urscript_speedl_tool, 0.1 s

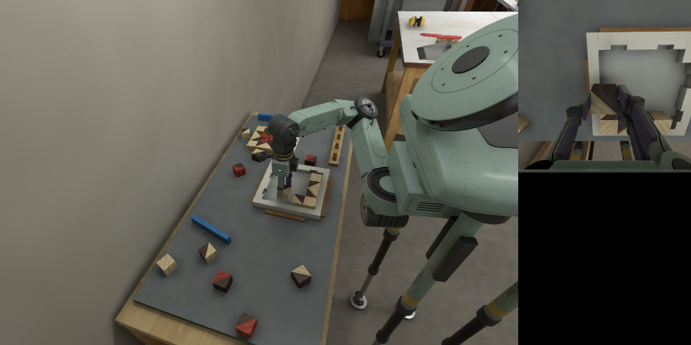R 39 685 656, -1 100 0, 33 1 94, 41. Base. Camera 1647, -4 68 73, 100 7 0

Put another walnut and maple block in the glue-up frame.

speedl(in_tool([-0.007, 0.026, 0.003, 0.00, 0.00, 0.00]), a=5)
rq_move(185)
set_base([0.000, 0.000, 0.00])
